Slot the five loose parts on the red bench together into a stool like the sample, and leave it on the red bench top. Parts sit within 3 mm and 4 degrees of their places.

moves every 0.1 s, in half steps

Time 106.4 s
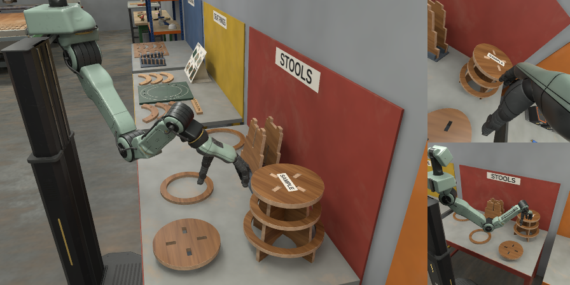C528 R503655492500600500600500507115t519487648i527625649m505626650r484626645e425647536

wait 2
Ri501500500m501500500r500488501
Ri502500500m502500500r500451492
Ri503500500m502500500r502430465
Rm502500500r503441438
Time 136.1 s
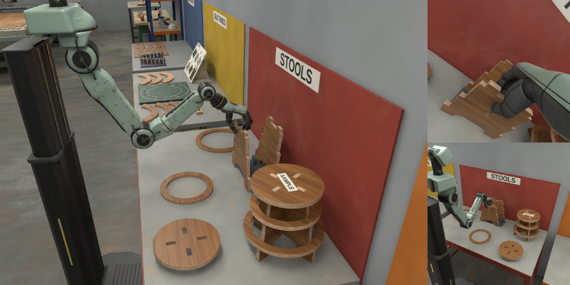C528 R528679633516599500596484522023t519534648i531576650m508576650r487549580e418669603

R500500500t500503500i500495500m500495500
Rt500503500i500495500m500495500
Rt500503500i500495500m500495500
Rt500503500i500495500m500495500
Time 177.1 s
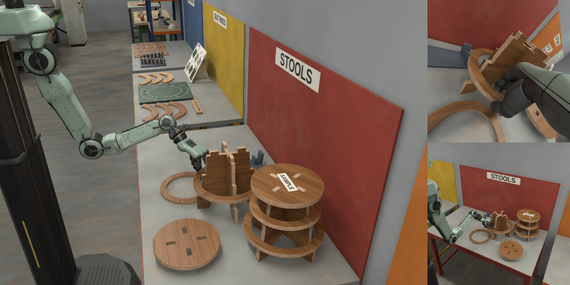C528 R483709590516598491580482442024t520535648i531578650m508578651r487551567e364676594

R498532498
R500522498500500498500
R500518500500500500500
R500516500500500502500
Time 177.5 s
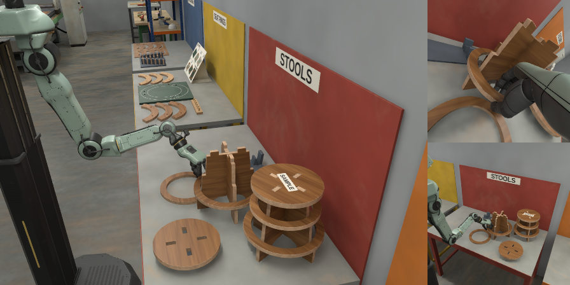C528 R483717590515599492580483442024t520535648i531578650m508578651r487551567e363676594

R500516500
R500514500502500500500
R500508500
hold
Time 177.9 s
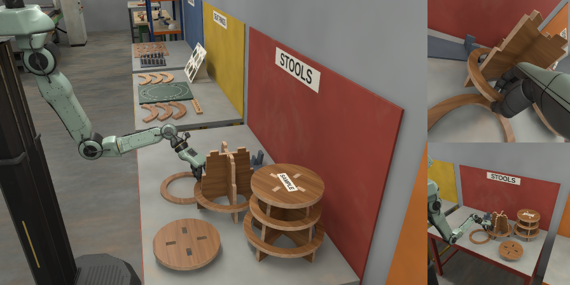C528 R483720590514599494580485442024t520535648i531578650m508578650r487551567e364676593

R498498500
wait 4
R498500498
hold
hold
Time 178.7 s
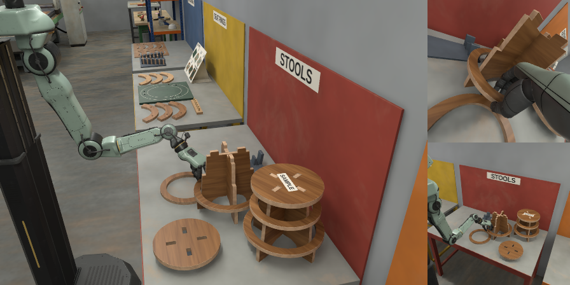C528 R483720590514599494580485442024t520535648i531578650m508578650r487551567e364676593

R498500500500500502500t501513497i499492498m500491497
R498498500t500499500i500499500m500499500
Ri500501500m500501500
hold
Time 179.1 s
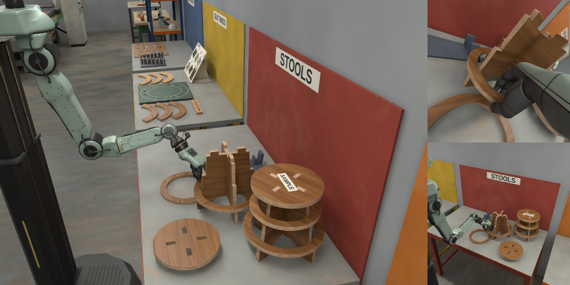C528 R483720590513599494581486442027t520533649i531579651m509579651r487551567e364676593

Rt500500499i500501500m500501500
Rt500499500
Rt500495500i500505499m499504499r500500501
Rt500493501i499507499m499506499r500498506
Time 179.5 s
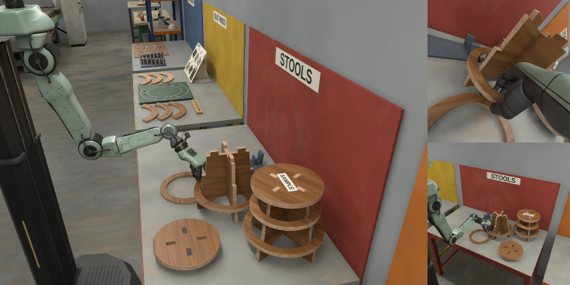C528 R483720590513599494580486442033t520530648i531583650m508583650r487551568e364676593

Rt500495500i499505499r500497509
Rt500498500i500501500m500502500r500497508
Ri500499500m500499500r500499506
Rr500500504
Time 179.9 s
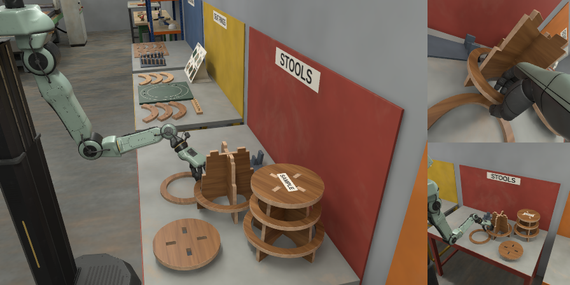C528 R483720590513599494580486442040t520527649i531586650m508586650r487548577e364676593

hold
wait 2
R502500500
hold
hold
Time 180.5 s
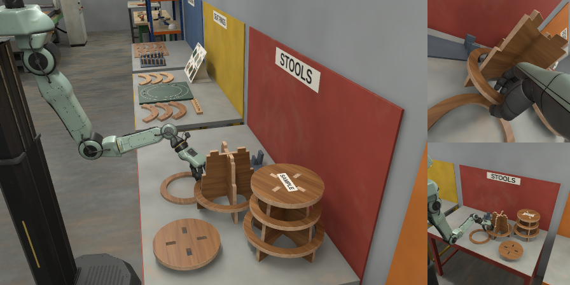C528 R483720590513599494580486442040t520527649i531586650m508585650r487548579e364676593

hold
R500484500
R496470502
R479466514
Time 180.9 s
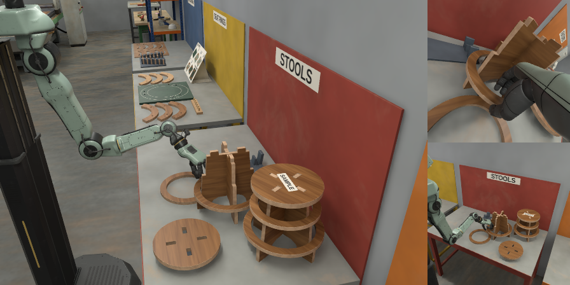C528 R483717590513599494580486442040t520527649i531586650m508585650r487548579e364676593

R460470525
R448476534
R443490538500502502500
R435512545502502506500
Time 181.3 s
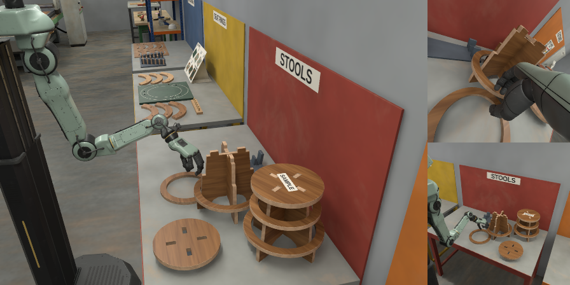C528 R472712597513599494580485442039t520527649i531585650m508585650r487548579e356678594

R427530551507502508500
R424540554507504510500
R424544554507504510500
R429542549507502510500
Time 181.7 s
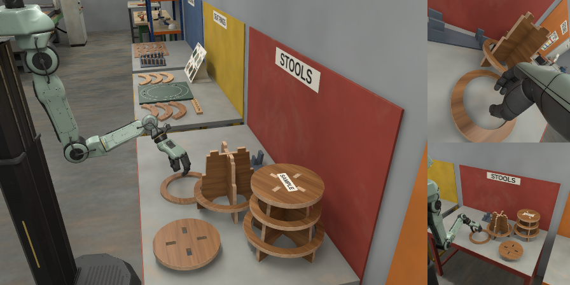C528 R454721610507600498579493439039t520527649i531585650m508585650r487548579e346680593

R437536545507502510500
R449530538507502508500
R458524529506500506500
R469518520504500506500
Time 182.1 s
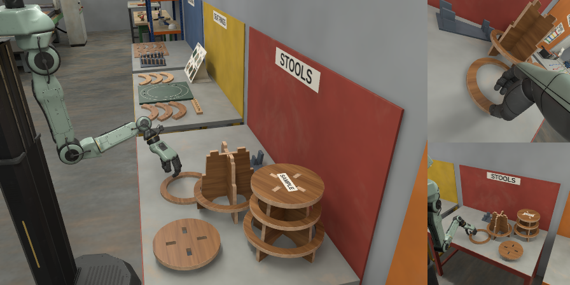C528 R444726618503600502579498438039t520527649i531585650m508585650r487548579e340680591

R481510513
R491506509
hold
R500500500
hold
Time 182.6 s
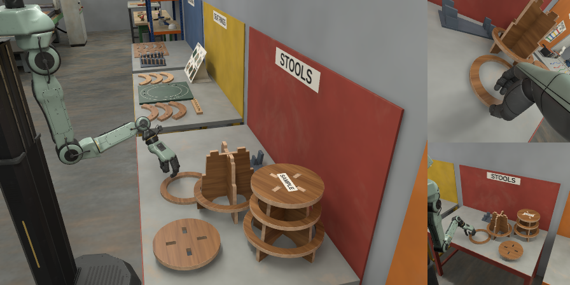C528 R441728620502600503579500438039t520527649i531585650m508585650r487548579e339680591

R500502498
R500512500502500502500
R498522500
R500528500
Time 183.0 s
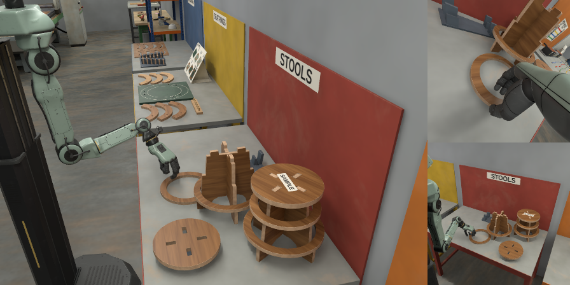C528 R441730620501600504579501438039t520527649i531585650m508585650r487548579e339680591

R500532500
R500528500
R500520498t500501500i500499500m500498500
R500516498t500505500i500495500m500495500
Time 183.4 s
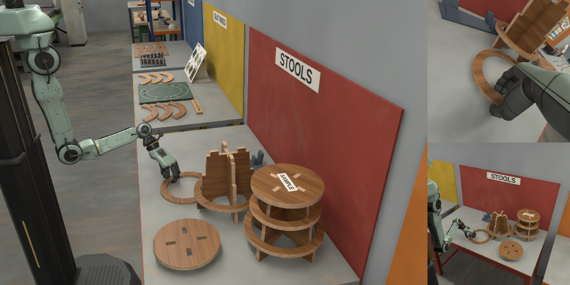C528 R441736620501600504579502438039t520527649i531585650m508585650r487548579e339680590

R500512500m500495500
R498512502t500504500i500495500m500495500
Rt500504500i500495500
R496510502i500495500m500496500
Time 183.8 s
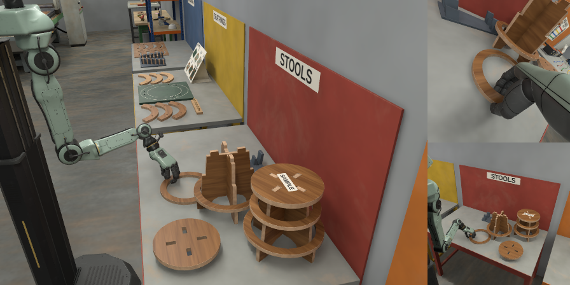C528 R441737620502600503579501438029t519532649i531580650m508580649r487548579e339680591

Rt500504500i500498500m500501500
Rt500505500i500500499
Rt501509498i499494499m500496499r500500499
Rt502518494i498488497m500490497r500500497
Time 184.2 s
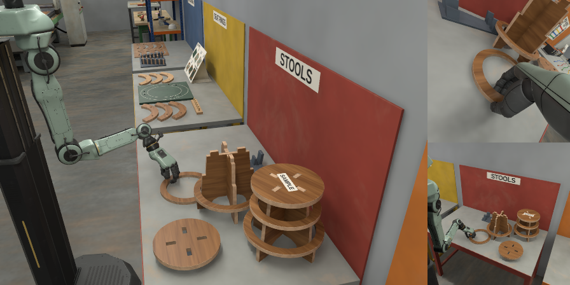C528 R441737620502600504579501438025t520535649i531579650m508580649r487548579e339680590

Rt503526491i498484496m500486495r500500496
hold
Rm499488496r500500497
R496510500r500500497
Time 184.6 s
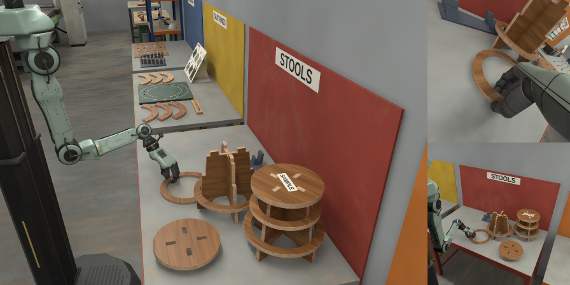C528 R441737620502600503579500438023t520536648i531578650m508578649r487548574e339680590

Rr500500497
R496508500r500501497
R496498500498500500500r500501497
R494484500496500496500
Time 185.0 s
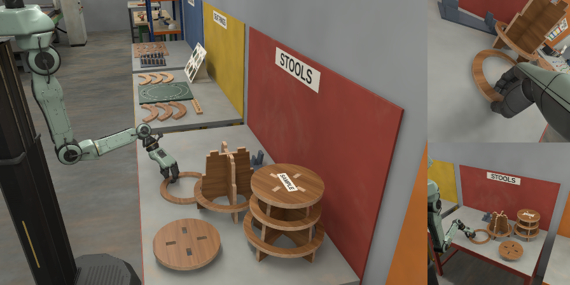C528 R441737620502600503579500438023t520535648i531577650m508578649r487549571e339680590

R492466505493500490500t502526491r500501497
R485454511493500488500
R466462523493500492500t502524492i498484495m500486494r500501498
R450474534r500502499
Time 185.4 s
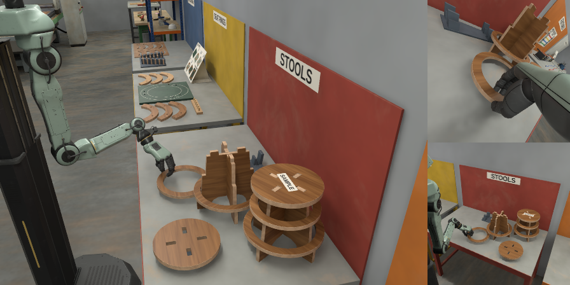C528 R436728623509600497578491438023t519537648i531578650m508579650r487550568e336680588

R448482534
R456484529
R467490520
R479494514
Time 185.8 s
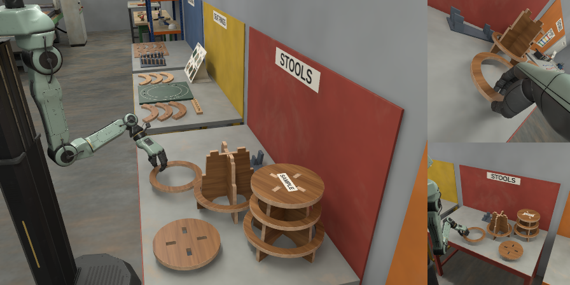C528 R427726629509600497578491438023t519537648i531578650m509579650r487552567e334680586

R490496507
hold
hold
R498490506500498498500
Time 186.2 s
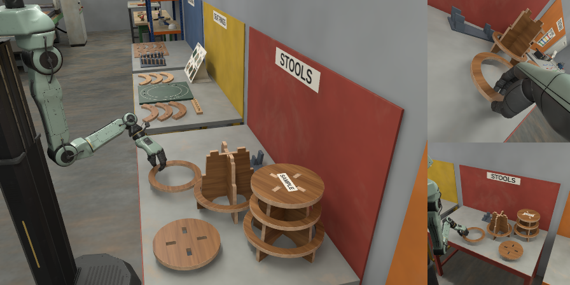C528 R426725630508600498578492439023t519537648i531578650m509579650r487552567e334680586

R497478514500496498500
R500462524498492498500
R504446530498490498500
R518428527498490498500
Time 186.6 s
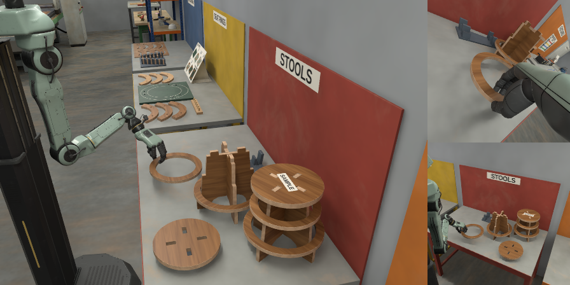C528 R427715635509600498582491444023t519537648i531578650m509579650r487552567e336680588

R533416520500488498500t504523493m498485493
R545410511500488498500
R552410504498488498500
R556410502498488498500
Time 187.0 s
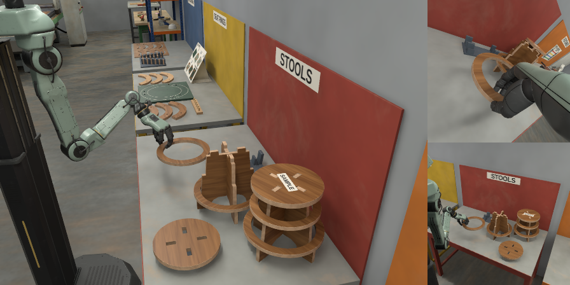C528 R437696637510600499587491452023t520536648i531578650m507579650r487552567e344680596

R558410500498488498500
R558410500498488498500
R560412498500490496500
R562414494500490496500
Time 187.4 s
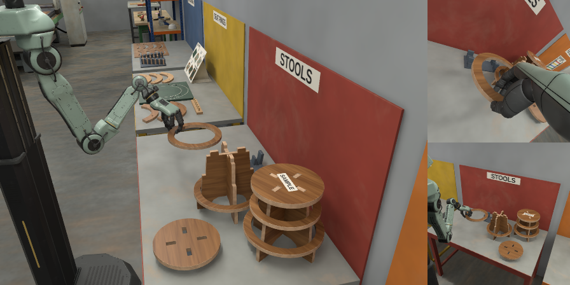C528 R451676637510599500591491459023t520536648i531578650m507579650r487552567e359676605

R563416489498490496500
R565422479498492496500
R568430465
R566446445500502496500
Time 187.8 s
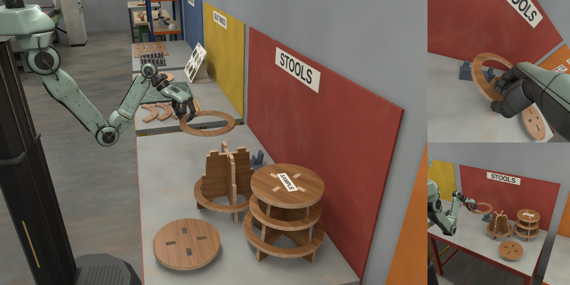C528 R466660630511599499593490464023t520536648i531578650m507579650r487552567e376670610

R561462427500506496500t502523493
R554478414500510496500
R550490408500514496500
R545498407498516496500
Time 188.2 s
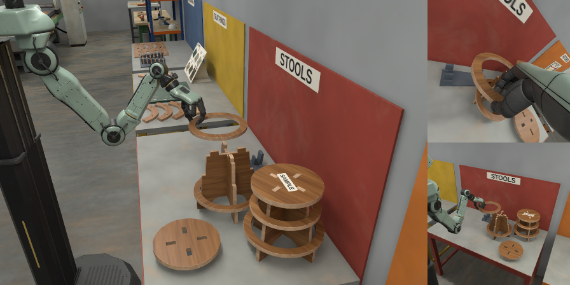C528 R478656611511599499589489456023t520536648i531578650m507579650r487552567e386666605

R542504409498516496500
R536512417498514496500
R529518428498514496500
R522522442500512496500
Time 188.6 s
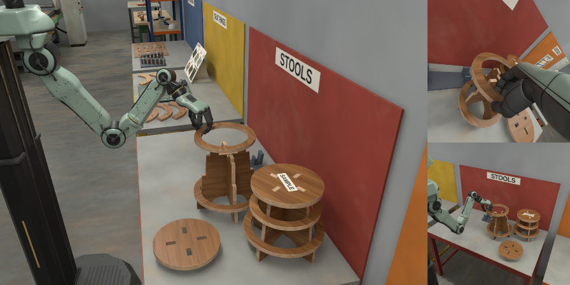C528 R484659595511599497585489448023t520536648i531578650m507579650r487552567e389665598

R517524457500508498500
R512520471498506498500
R509514481
R503506492498502496500
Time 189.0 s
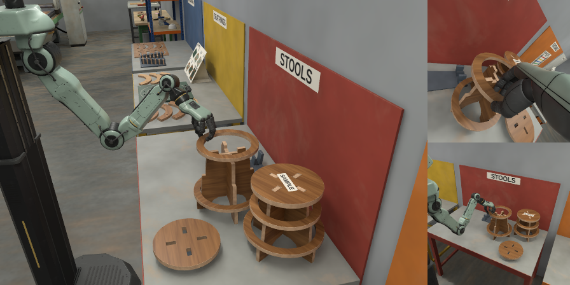C528 R488664587511599497582489444023t520536648i531578650m507579650r487552567e388666595

hold
R498498500t501523493
hold
R498500500
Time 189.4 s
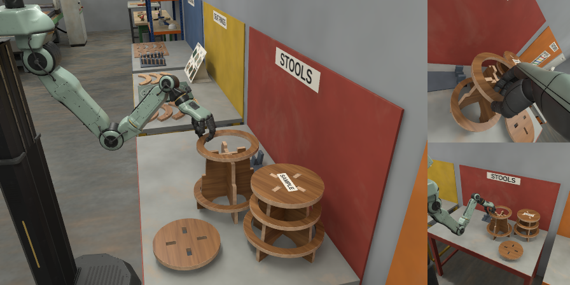C528 R488664587512599496582488444023t519536648i531578650m507579650r487552567e388666595

R500508500498500500500
R500518500498498502500
R498528500
R498534500
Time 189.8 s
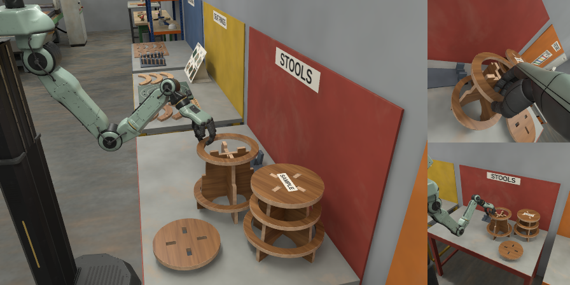C528 R487669587510599496582489444023t519536648i531578650m507579650r487552567e386667595

R500546500500498498500
R500556500
R498560500
R498558500
